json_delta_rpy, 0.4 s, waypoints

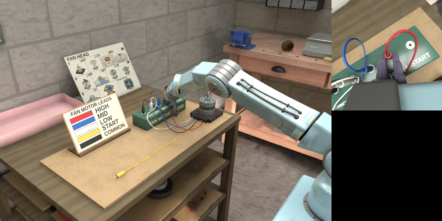R 853 -220 885, 70 -30 -65, -38 -92 1, 12. Base. Camera 18 790 1484, 57 -69 -45, -77 -64 0

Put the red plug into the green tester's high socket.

{"arm": {"position": {"x": 0.0, "y": 0.1, "z": 0.0}, "grip": 0.37}, "base": {"forward": 0.0, "left": 0.1, "turn_left": 0.0}}
